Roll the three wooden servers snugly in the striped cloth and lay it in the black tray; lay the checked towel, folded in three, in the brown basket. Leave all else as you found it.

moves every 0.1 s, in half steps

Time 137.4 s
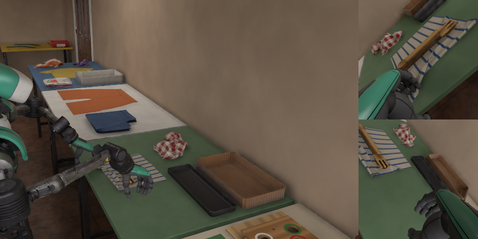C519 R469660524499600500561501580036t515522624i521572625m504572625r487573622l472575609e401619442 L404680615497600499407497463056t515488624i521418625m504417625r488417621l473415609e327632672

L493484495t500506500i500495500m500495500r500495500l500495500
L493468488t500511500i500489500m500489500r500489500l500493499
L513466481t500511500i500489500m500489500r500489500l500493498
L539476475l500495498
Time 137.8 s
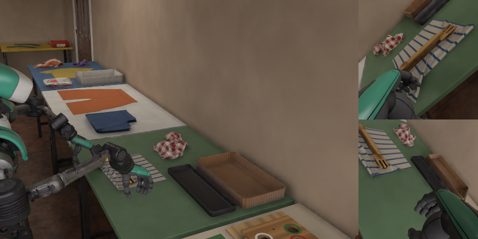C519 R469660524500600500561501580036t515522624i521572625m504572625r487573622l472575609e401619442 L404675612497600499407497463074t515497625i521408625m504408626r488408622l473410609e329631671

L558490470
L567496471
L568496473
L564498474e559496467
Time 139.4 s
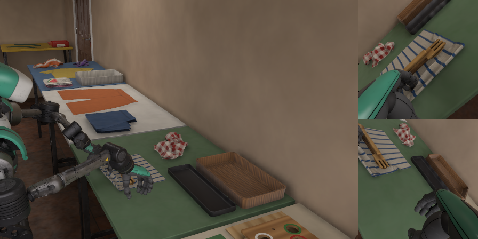C519 R469660524499600500561501580036t515522624i521572625m504572625r487573622l472575609e401618442 L420680600497600499407497463080t515500624i521406625m504404625r488405622l473407608e349635662

L472500482m501502500e501496502
L472500482
L473500483
L474500485m500502500
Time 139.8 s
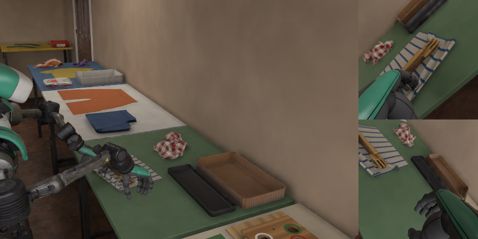C519 R469660524499600500561501580036t515522624i521572625m504572625r487573622l472575609e401618442 L415680597497600499407497463080t515500624i521406625m505405625r488405622l473407608e349635662

L477500485
L485500491
Lm499502500
hold
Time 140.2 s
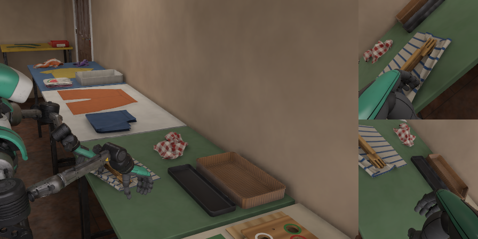C519 R469660524499600500561501580036t515522624i521572625m504572625r487573622l472575609e401618442 L411680595497600499407497463079t515500624i521406625m505406625r488405622l473407608e349636662

hold
Lm500501500
hold
L502498496500494500500
L502496490500484500500
L504496486500476500500m500499500
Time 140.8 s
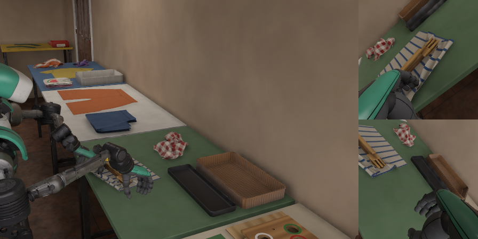C519 R469660524499600500561501580036t515522624i521572625m504572625r487573622l472575609e401618442 L412680594497600498410497456079t515500624i521406625m504407625r488405622l473407608e351636660

L506496485500472500500
L509496482500474500500
L509496480500478500500
L512498477500486500500
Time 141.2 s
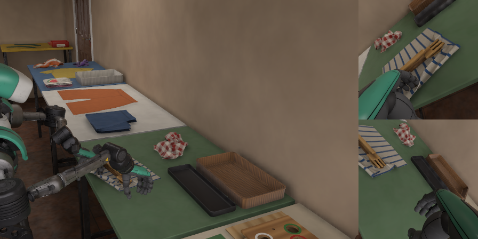C519 R469660524499600500561501580036t515522624i521572625m504572625r487573622l472575609e401618442 L414679590498600498419497441079t515500624i521406625m504406625r488405622l473407608e358638654

L517500473e528496472
L518500472500498500500
L520498471
L521500472
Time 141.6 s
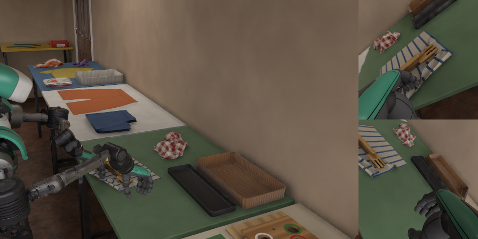C519 R469660524499600500561501580036t515522624i521572625m504572625r487573622l472575609e401618442 L418679584497600498420497440079t515500624i521406625m504406625r488405622l473407608e363637648

L523498471
L521498472
L521500472e522488474
L522500474e524474475
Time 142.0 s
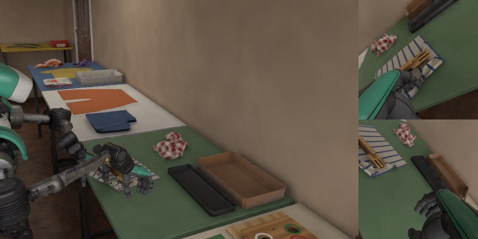C519 R469660524499600500561501580036t515522624i521572625m504572625r487573622l472575609e401618442 L422679578497600498420497440079t515500624i521406625m504406625r488405622l473407608e368637643

L524498473e524472475
L522498474
L522500474
L521500472
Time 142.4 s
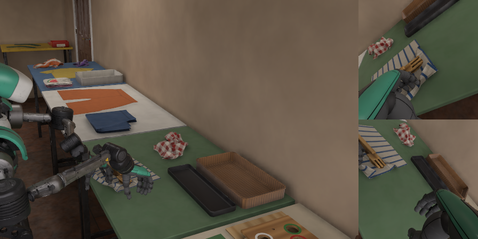C519 R469660524499600500561501580036t515522624i521572625m504572625r487573622l472575609e401618442 L427679573497600498420497440079t515500624i521406625m504406625r488405622l473407608e372633637

L521500472
L521500472
L520500471
L513498471
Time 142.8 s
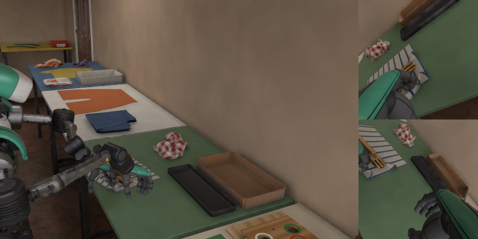C519 R469660524499600500561501580036t515522624i521572625m504572625r487573622l472575609e401618442 L431679567497600498420497440079t515500624i521406625m504406625r488405622l473407608e376634631

L501498470
L493498472e511492478
L487500475e510486481
L489500480e507486486
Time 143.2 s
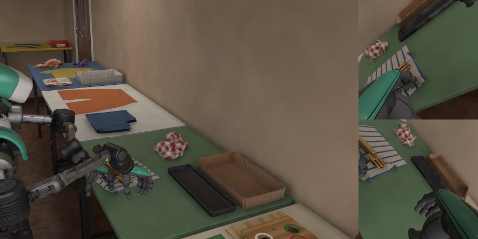C519 R469660524499600500561501580036t515522624i521572625m504572625r487573622l472575609e401618442 L430679561498600498420497440079t515500624i521406625m504406625r488405622l473407608e378632626

L494498489
hold
hold
hold
L503476503t500495500i500506500m500506500r500506500l499506501e504468502
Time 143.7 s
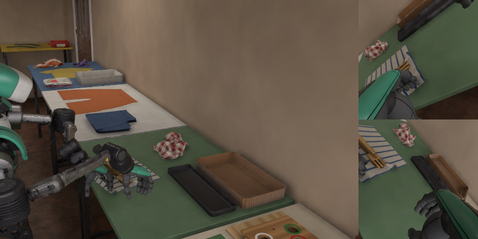C519 R469660524499600500561501580036t515522624i521572625m504572625r487573622l472575609e401618442 L430679560498600498420497440079t515500624i521406625m504406625r488405622l473407608e378631625

L508452509t500489500i500511500m500511500r500511500l499512501e504450507
L514442533502502499500t500489500i500512500m500512500r500512500l500513501e495454525
L517448561501504502500t500489500i500512500m500512500r500512500l500508499
L520462587500506500500t500490500i500512500m500512500r500512500l500508499
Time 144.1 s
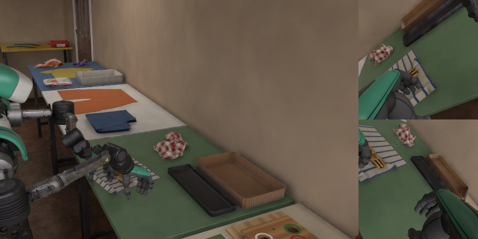C519 R469660524499600500561501580036t515522624i521572625m504572625r487573622l472575609e401618442 L432669567498600498419497441055t515489625i521419625m504419625r488418622l473421609e377623630

L524476602502506499500t500490500i500512500m500512500r500512500l500504500
L526486608502506499500t500490500i500505500m500505500r500505500l500505500
L528494609500506500500t500495500i500505500m500505500r500505500l500504500e454494567
L528500609500506500500t500496500e451500563
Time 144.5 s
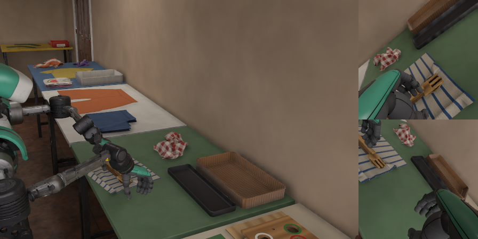C519 R469660524499600500561501580036t515522624i521572625m504572625r487573622l472575609e401618442 L438666588498600499417497445034t515478625i521429626m504429625r488428622l473427609e368622645

L529500611502506499500m500501500e450510556
L528502609502506499500t501490498i500505499m500503499
L529504608500506497500t500498500i500501500m500501500
L526518601500506497500i500499500
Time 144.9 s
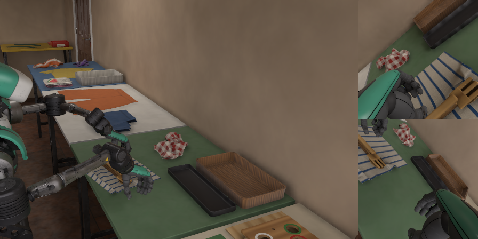C519 R469660524499600500561501580036t515522624i521572625m504572625r487573622l472575609e401618442 L444666611498600499414498449023t515472624i521434625m504432625r488431622l473429609e359624656

L521530589
L516544567
L510550544500500500500
L504550520e493514504
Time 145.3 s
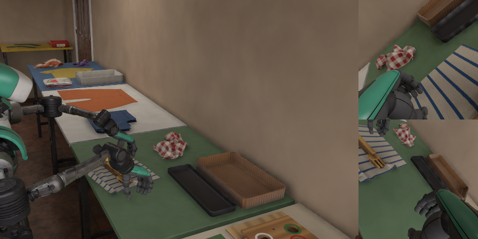C519 R469660524499600500561501580036t515522624i521572625m504572625r487573622l472575609e401618442 L447675626499600499413498451027t515474625i521432625m504432625r488431622l472429609e353628660

L502540506
L500524500
hold
hold
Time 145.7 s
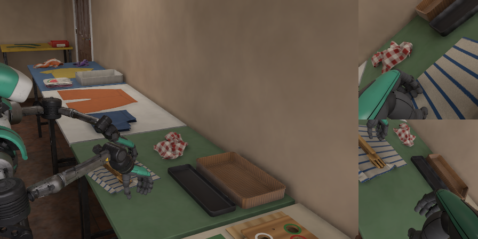C519 R469660524499600500561501580036t515522624i521572625m504572625r487573622l472575609e401618442 L448680627499600499413499450027t515474625i521432625m504432625r488431622l472429609e353629660

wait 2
L500500500
hold
L499502498
L503504500500502500500
L507504502500504500500
L514504504500508500500
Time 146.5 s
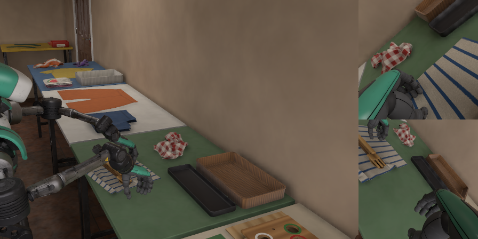C519 R469660524500600500561501580036t515522624i521572625m504572625r487573622l472575609e401618442 L449681627499600500412499452026t515474625i521433625m504433625r488431622l472429609e353630660

L521504506500510500500
L525504508500512500500i500498501m500499501
L527502511500514500500i500497501m500498501
L526504510498514501500
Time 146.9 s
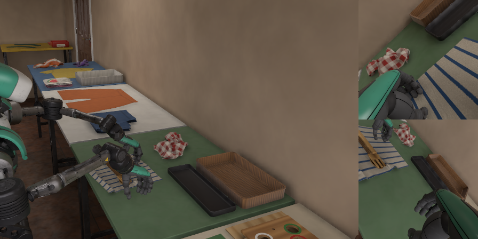C519 R469660524499600500561501580036t515522624i521572625m504572625r487573622l472575609e401618442 L454680629499600500408499460027t515475625i521433625m504432625r488431622l472429609e355630658

L523504509498512501500
L518504506500510500500
L512504505i500497500m500498500
L505504503500504500500i500496500
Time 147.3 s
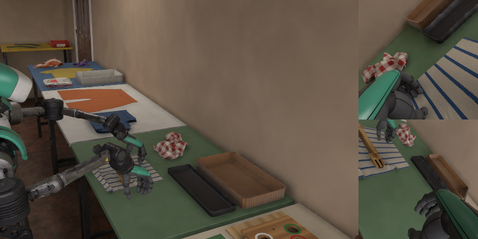C519 R469660524499600500561501580036t515522624i521572625m504572625r487573622l472575609e401618442 L457680630499600500406499466027t515475625i521433625m504432625r488431622l472429609e356630657

hold
Li500497501m500498501
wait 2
R485504523500502500500t500501500i500499500r500497500l500497500 L500482500t500501500i500497501m500497501r500499500l500499500
R467510548500504500500t500507499i500496499m500499500 L496460501m499498500
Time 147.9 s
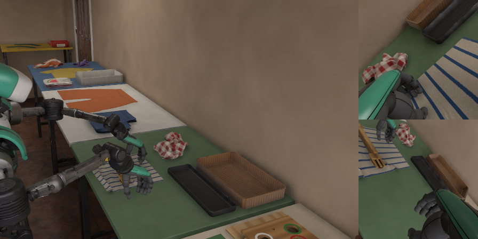C519 R468660526500600500561501579035t515522624i521572625m504572625r487572622l472575609e401618442 L457680630499600500406499467030t515475625i521430626m504430626r488431622l472429609e356630657

R450512572500506500500t500502500i500498500m500498500l500498500 L479436497i500499500
R441510585500508500500t500504500i500497500m500499500l500499500 L457430492i500502499m500501499
R434508593500508500500t501510498i500494499m500497499 L430442485500502500500
R434508596498508501500t500500501i500499500m499500500e555546551 L412462481m501501500e448480538
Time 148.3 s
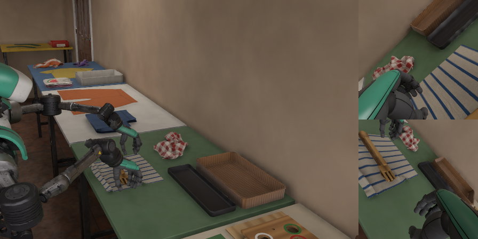C519 R457663543499600500565501576026t515528624i521568625m504571625r487570622l472572609e408626447 L449667628500600500406500467030t515475625i521430625m504430625r488430622l472428609e351625662

R434510596498508501500t500496501i500502501m500499501 L403480479500504503500
R437512593500508500500m500500501 L400492479
R439522586500508500500i500502500 L398500477500504503500
R444528577500506500500 L400506476
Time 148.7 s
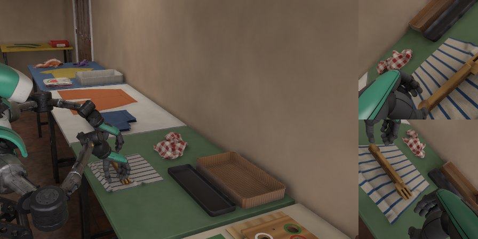C519 R444666562499600499569502572030t515525625i521569626m504570626r487570622l472572609e420636462 L429664624499600500405499469030t515475625i521431625m504430625r488430622l472428609e338624669

R457532558500504500500 L407516478500504503500e441502520
R474530537 L419528481e447504518
R487518519500502500500 L442532486e460506512
L461530491
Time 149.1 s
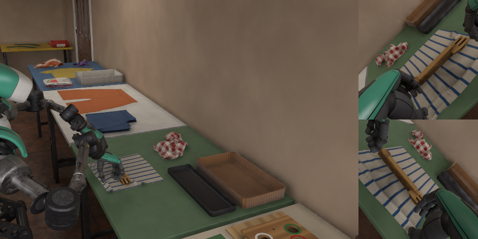C519 R437672571499600499571502570031t515524625i521570625m504570626r487570622l472572609e424642471 L412669620499600500404499471030t515475625i521431625m504430625r488430622l472428609e327625672

L482516494
L493506498
hold
hold
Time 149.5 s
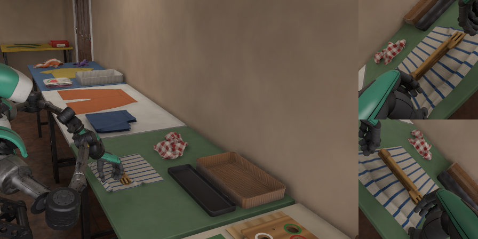C519 R437672571499600499571502570031t515524625i521570625m504570626r487570622l472572609e424642471 L410671620498600500404498471030t515475625i521431625m504430625r488430622l472428609e326626673

R498520501500504500500 L500518503500504500500
R497538505500506500500 L497538505500508500500
R497544505 L497546505
R498538501500502500500 L497538503
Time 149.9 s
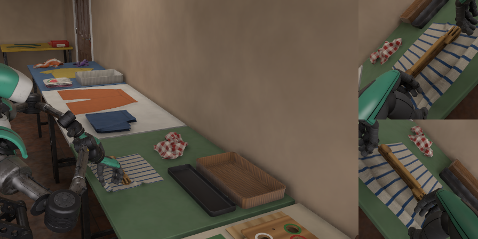C519 R437678572499600499573502569031t515524625i521570625m504570626r487570622l472572609e423644472 L410677621498600500403498474030t515475625i521431625m504430625r488430622l472428609e324628673

R499522498 L499522498
R499508498
hold
L500498500
R500500500
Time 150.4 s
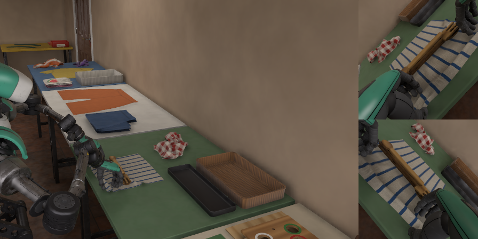C519 R437681572499600499573502568031t515524625i521570625m504570626r487570622l472572609e423645471 L409680621498600500403498474030t515475625i521431625m504430625r488430622l472428609e324630673

R500502500 L500502500
R500506500 L500508500
R500510500 L500510500
R499512498 L497512500
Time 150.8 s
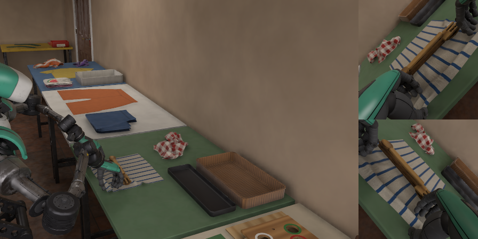C519 R437681572499600500573501568030t515524625i521569625m504569625r487570622l472572609e423646471 L410681621499600500403499474029t515475625i521431625m504431625r488430622l472428609e324630673

L497512500498500501500
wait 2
Lm499500501
R500510500i501500501 L500510500
L500510500498500501500t501501500i501499501
